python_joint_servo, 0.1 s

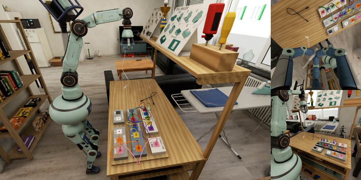R joints -12 12 66 -6 99 158, 461 70 1348, 0 -8 -100, -84 -54 4, 7, tips 0 -14 133, 7 4 132, -10 7 133. Torso joints 316. Base. Camera 358 -978 1580, 13 86 -50, 99 -15 0
arm.servo_j([-0.206, 0.206, 1.146, -0.097, 1.724, 2.766])
arm.gripper.move(0.007)
arm.move_thumb(0.000, -0.014, 0.133)
arm.move_index(0.007, 0.004, 0.132)
arm.move_middle(-0.010, 0.007, 0.133)
torso.move(0.316)
base.move(0.000, 0.000, 0.000)

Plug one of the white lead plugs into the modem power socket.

arm.servo_j([-0.206, 0.206, 1.145, -0.097, 1.724, 2.766])
arm.gripper.move(0.000)
arm.move_thumb(0.000, -0.007, 0.128)
arm.move_index(0.006, 0.003, 0.131)
arm.move_middle(-0.003, -0.002, 0.126)
